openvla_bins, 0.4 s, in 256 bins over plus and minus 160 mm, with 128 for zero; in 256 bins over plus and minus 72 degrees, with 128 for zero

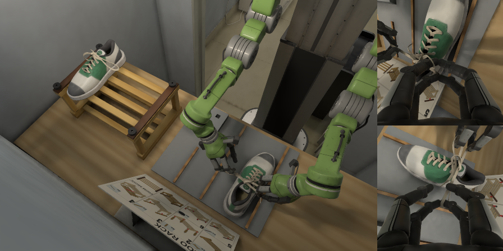R 143 140 953, 49 67 56, -26 72 -65, 23, tips 18 -20 147, 18 19 147, -18 7 145, -18 -5 142. L 252 220 902, -35 31 88, 85 49 16, 0, tips 18 2 143, 18 -9 144, -18 -8 144, -18 3 141. Base. Camera 1024, -4 -49 -87

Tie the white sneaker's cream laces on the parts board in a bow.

131 127 129 116 116 116 47 128 128 128 128 128 128 128 128 128 128 128 128 132 129 128 127 119 113 0 128 128 128 128 128 128 128 128 128 128 128 128 128 128 128
